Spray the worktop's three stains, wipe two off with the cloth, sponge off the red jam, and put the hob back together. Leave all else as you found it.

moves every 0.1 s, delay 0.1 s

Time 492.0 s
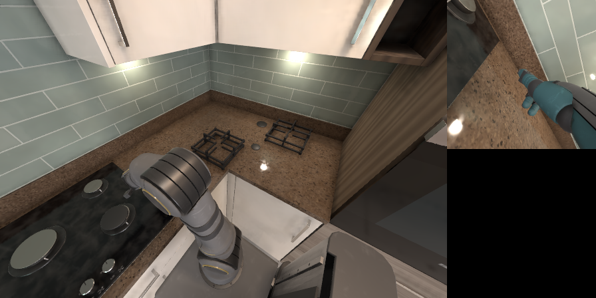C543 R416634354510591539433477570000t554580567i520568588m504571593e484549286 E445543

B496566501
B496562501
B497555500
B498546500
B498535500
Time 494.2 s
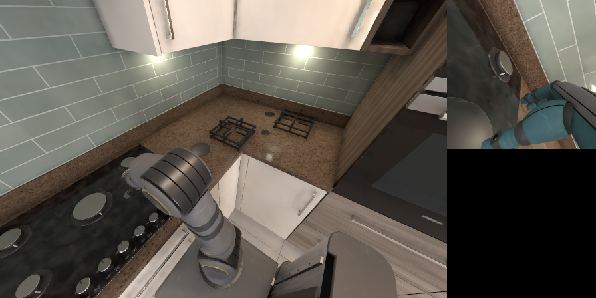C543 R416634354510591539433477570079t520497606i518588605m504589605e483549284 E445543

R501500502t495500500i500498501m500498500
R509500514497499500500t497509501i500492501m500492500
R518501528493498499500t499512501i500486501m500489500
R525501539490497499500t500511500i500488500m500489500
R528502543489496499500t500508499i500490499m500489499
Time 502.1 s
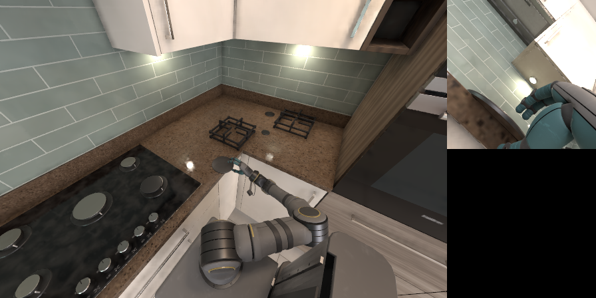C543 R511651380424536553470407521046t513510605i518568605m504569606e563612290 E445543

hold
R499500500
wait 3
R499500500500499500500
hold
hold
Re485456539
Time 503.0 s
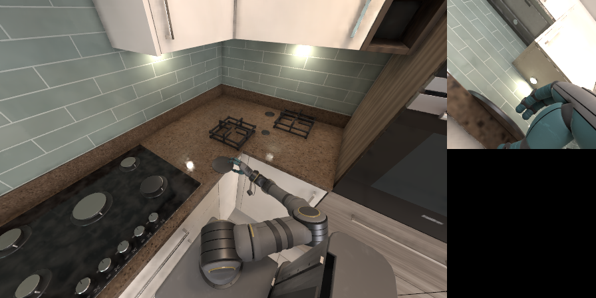C543 R511651380423536553470407521046t513510605i518568605m504569606e563612290 E445543

R497500499t500503500i500497500m500496500e475440556
R493499494500501499500t500505500i500495500m500495500e478445545
R490498490i500495500m500494500
R490497489t500505500i500495500m500494500
Rt500505500i500495500m500494500
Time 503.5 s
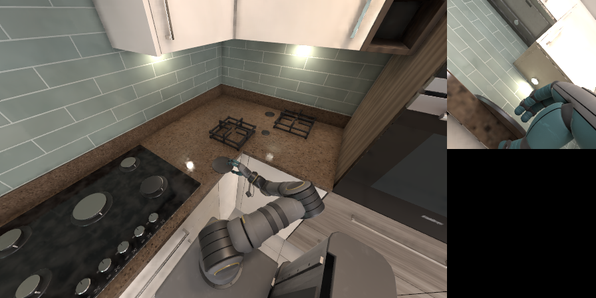C543 R509652377423536553470407521037t513514605i518563605m504563606e558598302 E445543

Ri500495500m500494500
Rt500505500i500495500m500494500
R498500500t500505500i500495500m500494500
Rt500505500i500495500m500494500
Rt500505500i500495500m500494500
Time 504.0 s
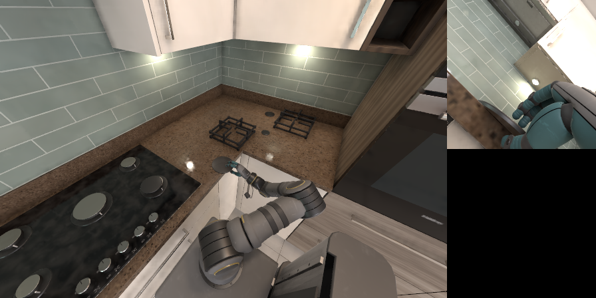C543 R508652376423537553470407521021t513521605i518556605m504554606e557596302 E445543

Rt500505500i500495500m500494500
Rt500506500i500494500m500494500
Rt499506500i500494500m500494500
Rt499506500i500494500m500499499
Rt500501500i500494500
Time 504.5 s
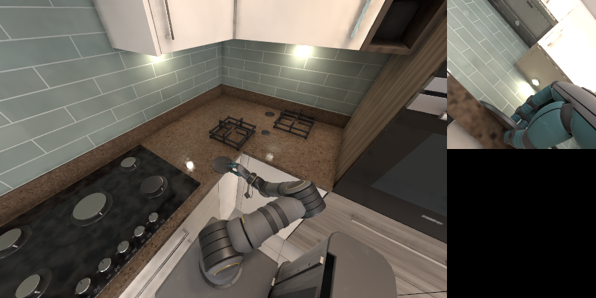C543 R507651376423536553470407521008t513527605i518548606m504547607e557596302 E445543

Rt501508497i500496498m500495497
R498498501t502517494i499490495m500491497
R497492501t503526489i498485492m500489496
R496484502t503526489i499485493
R496477503m501489495
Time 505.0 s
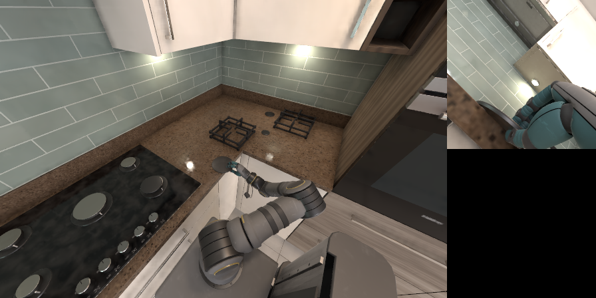C543 R507650376423536553470407521004t512529604i515545605m502546606e557596302 E445543

R495471504499500498500t503525489
R495465503497500496500i494489495
R495459503495500493500
R495455503494500491500i495488494
R495453503494500491500
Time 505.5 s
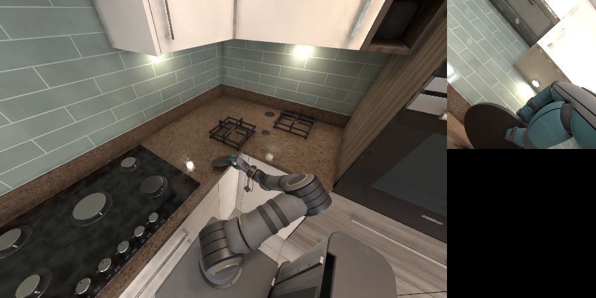C543 R506637377426543551465410524002t513530604i514545605m502543605e553582298 E445543

R495452502493500491500
R495452502494500491500i503484492m502493496
R496454502494500491500t500522491i503482492
R496460502495500492500
R497472502496500495500
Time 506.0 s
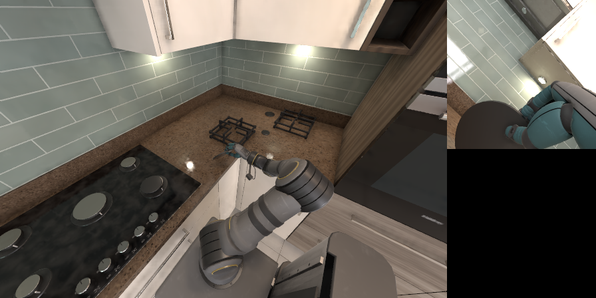C543 R505621378431555548455416531001t515531604i516546605m504544605e543567293 E445543

R497484501
hold
hold
Rt498522490i500483492
hold
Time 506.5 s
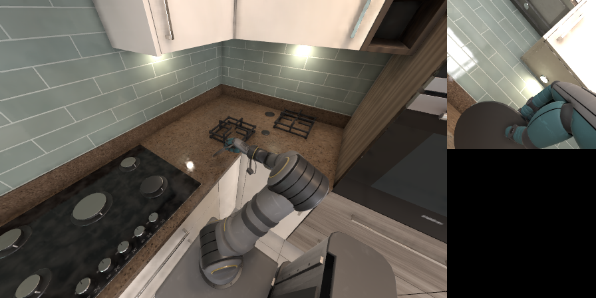C543 R504616378433558546452419534002t514531604i517546606m505544606e537561291 E445543

E503500
E519500
E549500
E584500
Rt502522491i498486493m499488494 E614500
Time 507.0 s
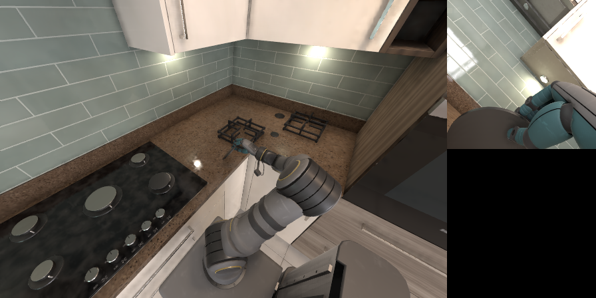C543 R527616376441558556458419540002t511531604i518545605m505547607e546561285 E454543

E632500
E634500
Rt504522490 E619500
E590500
hold
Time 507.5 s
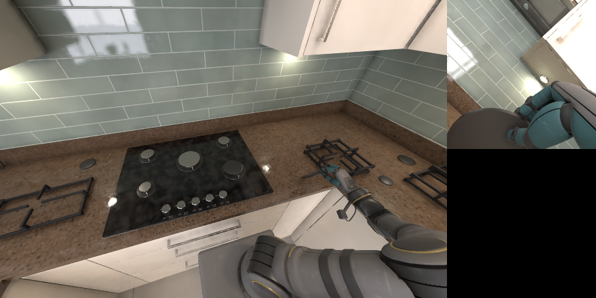C543 R606616336482558579488419557002t511531604i518544605m504546607e571561250 E488543

hold
hold
hold
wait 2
Rt505522490
R496498503500499500500
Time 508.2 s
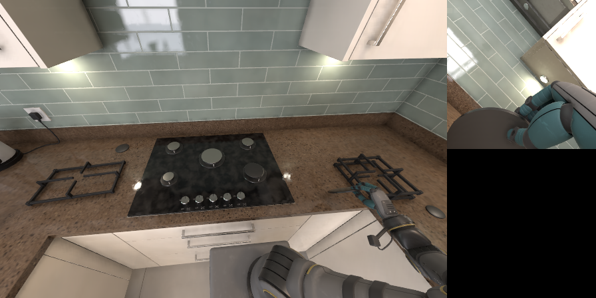C543 R619616322492558581495419558002t511531604i519545605m504546607e573561241 E495543

R483493510499496499500
R467489518498493499500
R451485527497489499500
R441485532497487499500
R435486536496486499500
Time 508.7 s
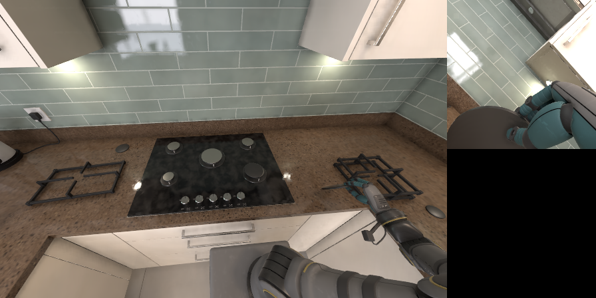C543 R612614325488560579491420559002t512531604i519545605m504546607e570557244 E495543

R432488537496485499500
R431490538496485499500
R431493537496485499500
R431495537497485499500
R431496537497485499500
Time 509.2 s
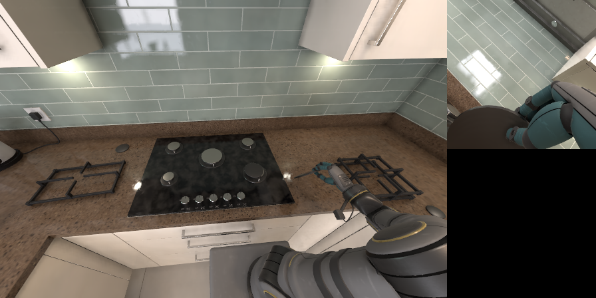C543 R586609339475564572479423561002t512531604i519545605m504546607e557550256 E495543

R431498538497485499500
R431498538496485499500
R431499538496484498500
R430499537497484498500t505522490i498485492m500489493
R430500537497485498500e520504499
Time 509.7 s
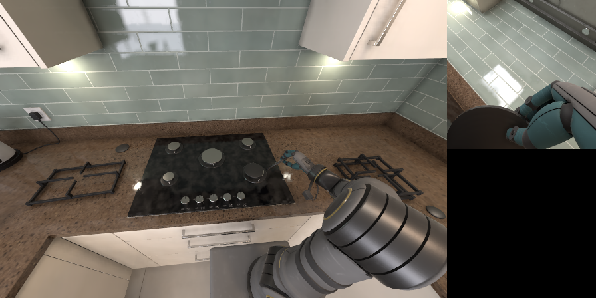C543 R559609353463568563465427559002t512531604i519545605m504545607e547547265 E495543

R431500537497485498500e536508500
R431501537497485498500m503493496e545513507
R431502538498485497500
R431506538498485497500t500522491i500483492m502495498
R432508538497485497500
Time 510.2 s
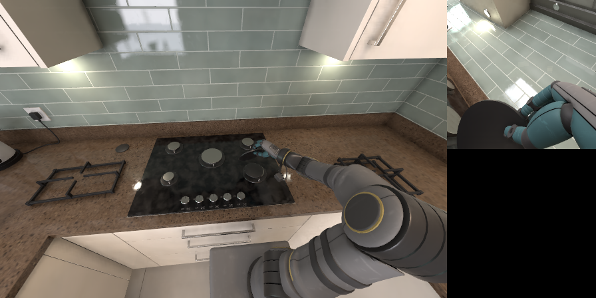C543 R532609366453572551451431553001t516531604i516546605m503542604e558550267 E495543

R432512538497485497500
R435514537497486497500
R441516533498488497500
R453515527498491498500
R469510517499494498500t500523490i497485493m501493496
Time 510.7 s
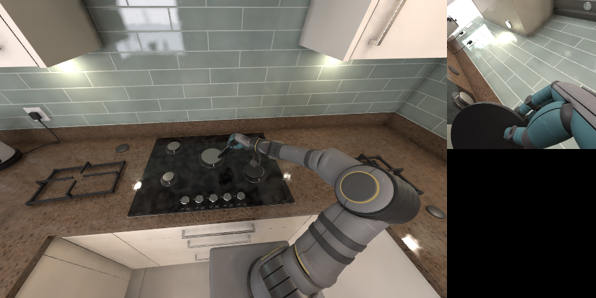C543 R506614380447576538439435545002t515530605i519545605m503544606e568559285 E495543

R485505510500497499500
R495502504
hold
hold
hold
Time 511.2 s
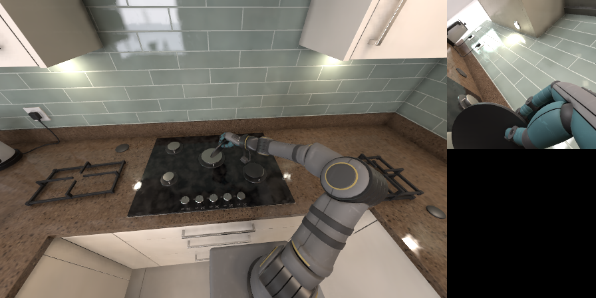C543 R498616384446577535436436542002t514530604i517545605m503544606e568563293 E495543

hold
hold
R502498499
hold
R502498499
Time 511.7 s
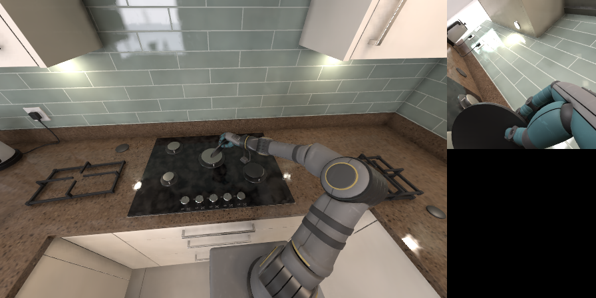C543 R499616384446577535436436542002t514530604i517545605m503544606e568563293 E495543

hold
hold
R501507500t500521491i499486493
R501515500t499518493i499488494m500494496
R501522500t498515494i499490495m500495497
R501525500t499514495i499491496
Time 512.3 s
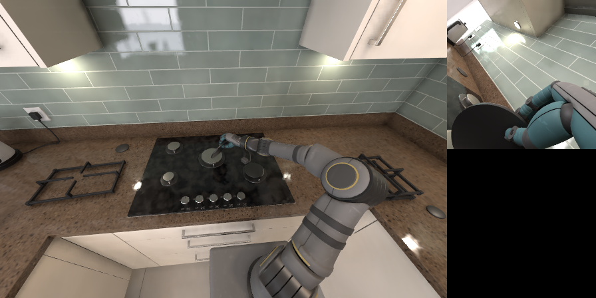C543 R499618384446577535436436542002t513530604i517545605m503544606e568564294 E495543

R500525500t499512496i500491497m501496498
R500527500t499511497i500492497
R499527500i500493497
R500528500t500512496i500496498m500497499
R500528500m500498499
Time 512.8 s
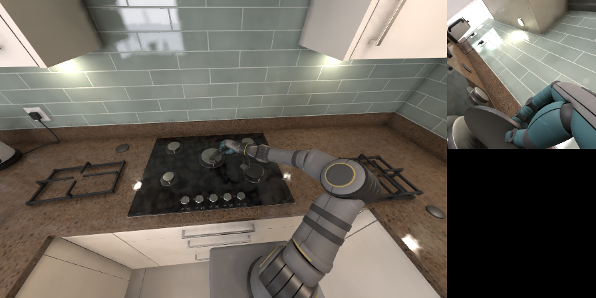C543 R499628384446576535436436542003t511527605i517543604m504544605e572570298 E495543

R500528500i500497499
R500528500t501512496
R499528500m500495498
R499529501
R499528501i500496498
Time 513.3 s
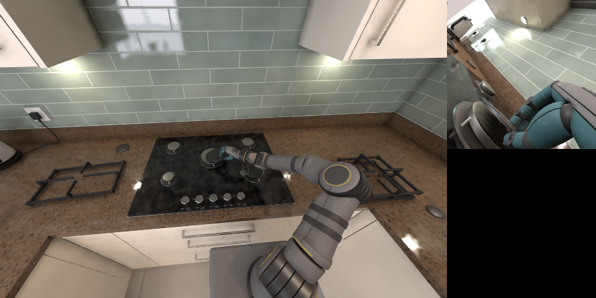C543 R499638384445576536437435541011t512523605i517545605m503548606e576577302 E495543

R500522501
hold
Rt502517497
hold
Ri500494499
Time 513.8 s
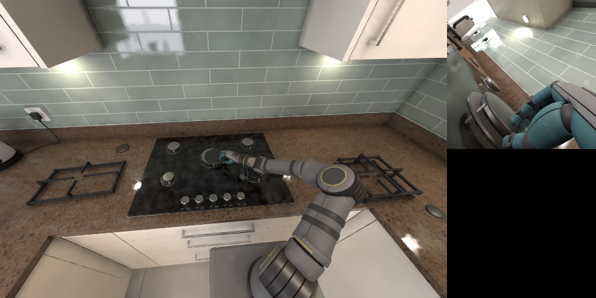C543 R499644384445575537437434541015t511522606i517548605m502553608e577582304 E495543

Rt502515496
Rt502514496i500494498m501489496
Rt502511497i500498498m501492497
Rt501504498i500504499m501499498
Rt501499499i500508500m501503498
Ri500508500m501503498
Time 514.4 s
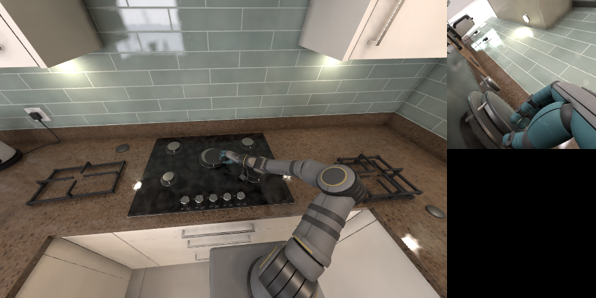C543 R499644384445575536437434541017t512524605i518551605m503554606e577582304 E495543

Rt500498499i500506500m501502499
Ri500504500
Ri500502500
Ri500499500
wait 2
R506502504m500499501
R513501508
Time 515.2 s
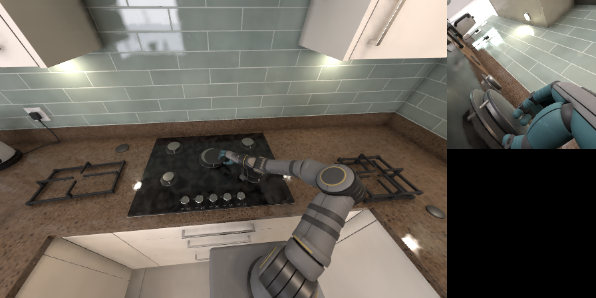C543 R499645384446576536436435542023t513522604i518557605m504558604e577582304 E495543

R515495509i500499500m500499502
R512489509m500497501
R502488508
R492491507m500499499
R484495508
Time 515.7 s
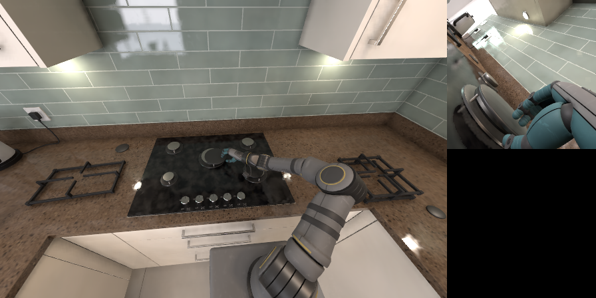C543 R503642386446577535436436542022t513522604i518556605m504556606e575580304 E495543

R482498509
R485499507
R492498503t500502501
R503491497
R512483492t501503500
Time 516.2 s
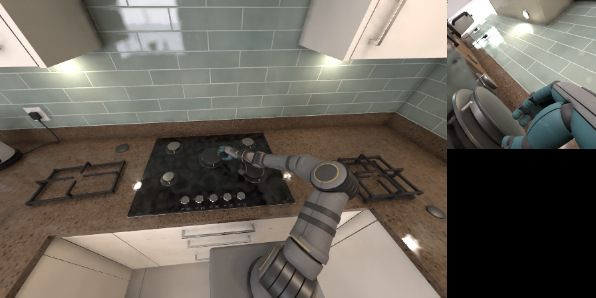C543 R498642389446577535436436542024t512520604i518556605m504556605e574581306 E495543

R516474490
R514470490t500501500
R509476493t500499500
R505485496t500499500
hold
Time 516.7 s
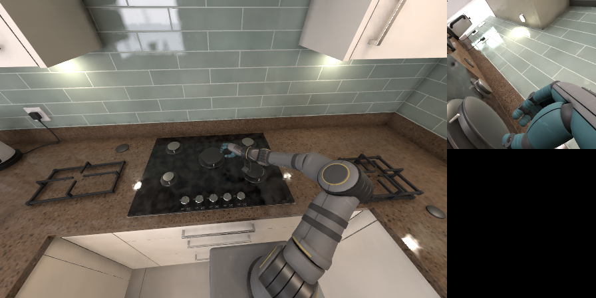C543 R502633386446577535436436542021t513523605i518556605m504556605e574574300 E495543

hold
hold
hold
R506500497497495495500t500498500i500503500m500503500
R512500494494490491500t500492500i500508500m500508500
R517500490492486486500t500488500i500512500m500512500
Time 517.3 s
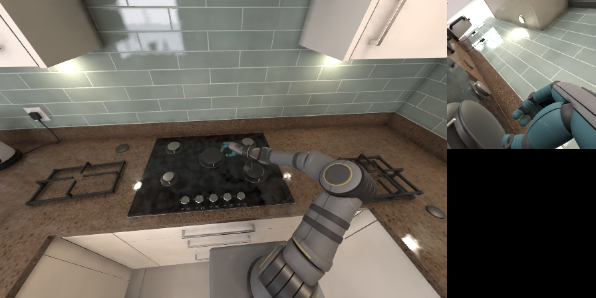C543 R503632385447577535435436542023t513522605i518557605m504557605e573572299 E495543

R519501488491485484500i500509500
R520501487491485482500
R520501487492485482500
R520501487493484481500
R520501487494484481500
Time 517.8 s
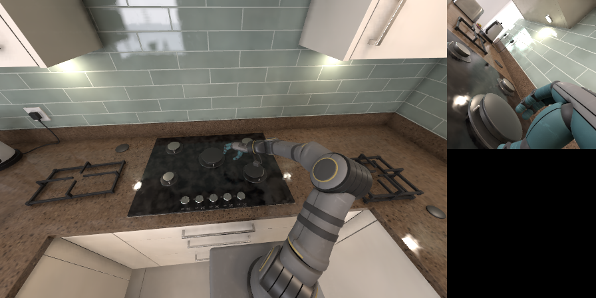C543 R510633380458589517417455533046t513510605i518568605m504569605e564566299 E495543

R520501487494484481500
R519501487495484481500
R519501487496485481500
R519501486497485480500
R519501486497485480500
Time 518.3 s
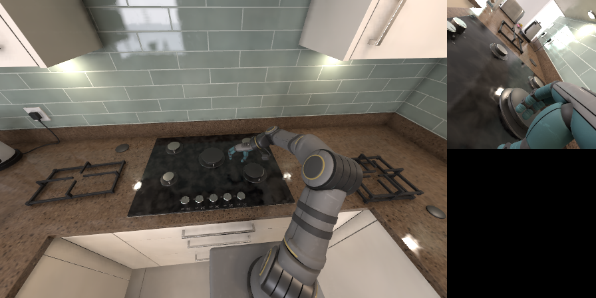C543 R518633375480598504404479517046t513510605i518568605m504569605e559564300 E495543

R519502486498484480500
R519502486499484481500
R519502486500484481500
R519502485501484481500
R517502486501485482500
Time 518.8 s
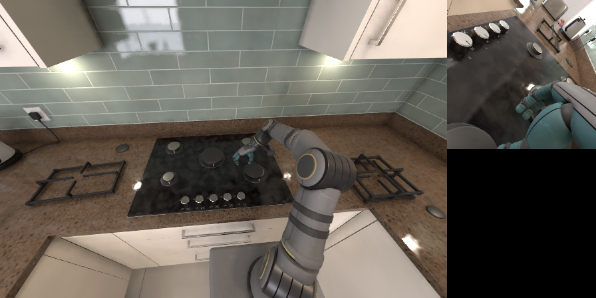C543 R526634369505600501400505496046t513510605i518568605m504569605e555562299 E495543

R513501489501489486500
hold
hold
hold
hold
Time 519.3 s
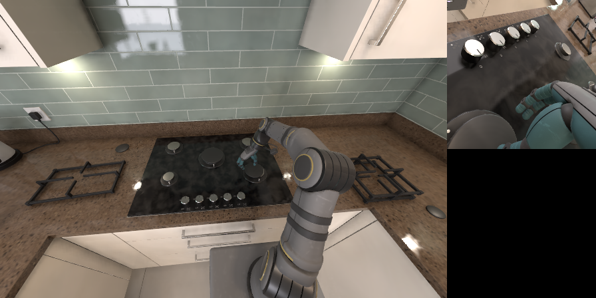C543 R531635366521598504404522483046t513510605i518568605m504569605e552560297 E495543

hold
hold
hold
R499501500
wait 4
R501509500
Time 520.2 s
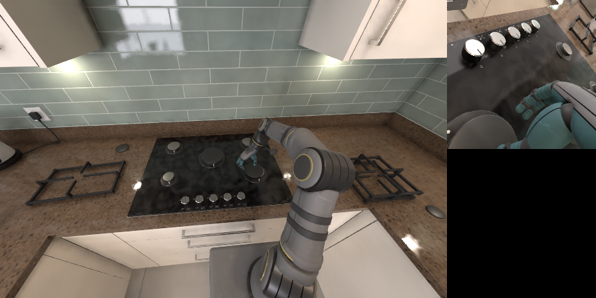C543 R531635365522598504404522483046t513510605i518568605m504569605e552560297 E495543

R501517499
R503522499
R505521500
R509514501
R512508502
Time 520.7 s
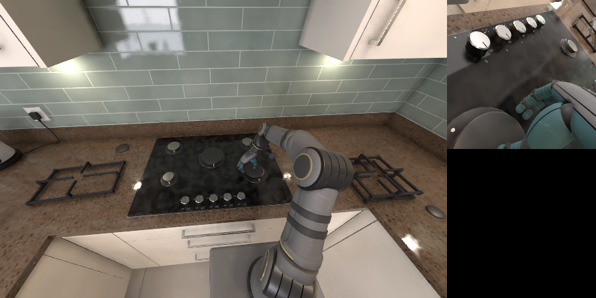C543 R532641365522598504404522483046t513510605i518568605m504569605e553561299 E495543

R510503502
R506499501
R499493500
R494486499
R492477499
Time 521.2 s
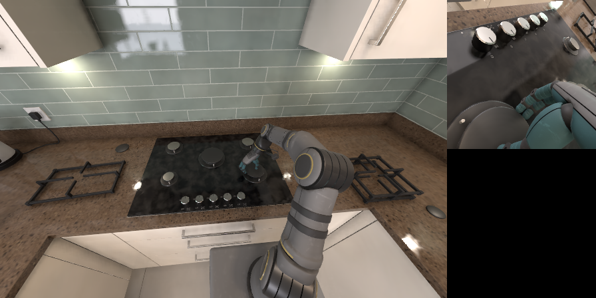C543 R534641366522598504404522483047t513510605i518569605m504569605e553561299 E495543

R494473499
R496478499
R499486500
hold
hold
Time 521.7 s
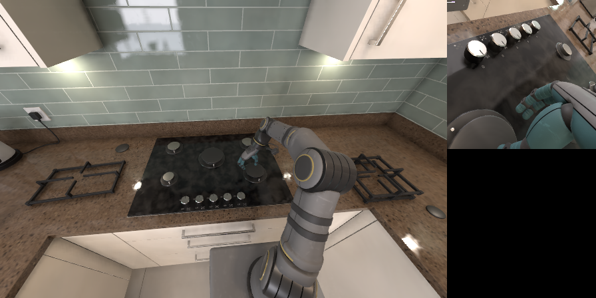C543 R532634365522598504404522483047t513510605i518569605m504569605e552559297 E495543

hold
R500500500
R500497500t500498500i500502500m500502500
R500484500t500492500i500508500m500507500
R500469500t500487500i500513500m500513500
R500458500t500484499i500516499m500516500
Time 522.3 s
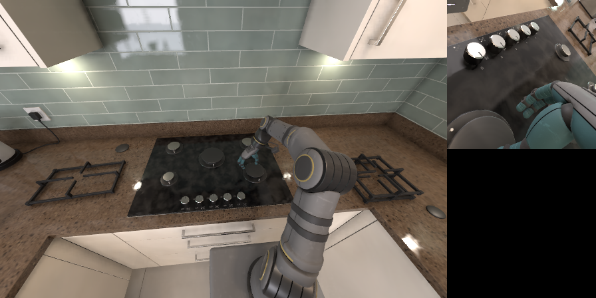C543 R532632365522598504404522483056t513505605i518574606m504574605e552559296 E495543

R500457500t500487499i500513499m500514500
R501468500
R501481500t500496499
hold
hold
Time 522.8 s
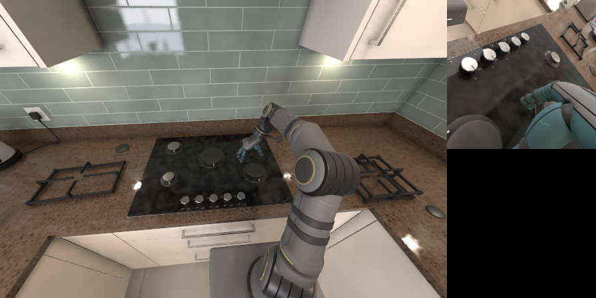C543 R532619365522598504404522483081t512490603i518588605m504590606e550557294 E495543

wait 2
E499500
E485500
E458500
E423500
E390500
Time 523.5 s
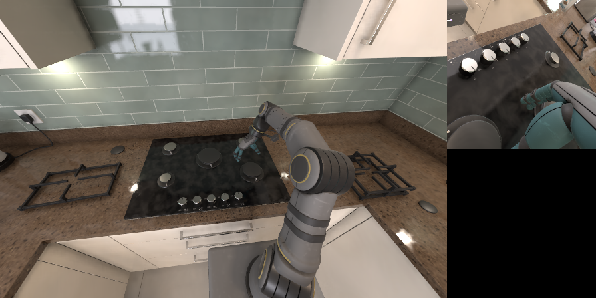C543 R520619367521598505406522475081t512489603i518587605m504590606e544557298 E490543

E365500
E352500
E351500
E364500
E389500
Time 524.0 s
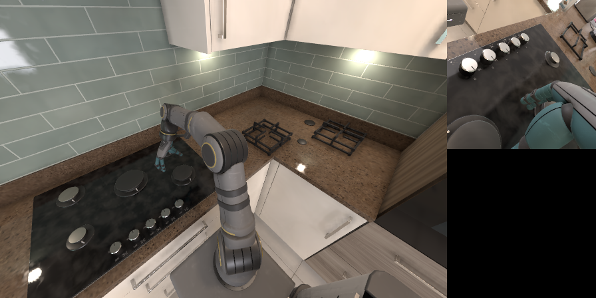C543 R435619352514598517438522425081t512489603i518587605m504590606e495557310 E454543

E424500
hold
hold
hold
hold
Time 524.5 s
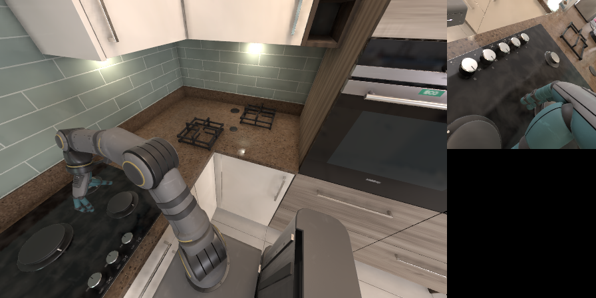C543 R390619315506598521473522406081t512489603i518587605m504590606e463557300 E431543

hold
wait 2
B500496500
B500485500
B501470500
B501456500
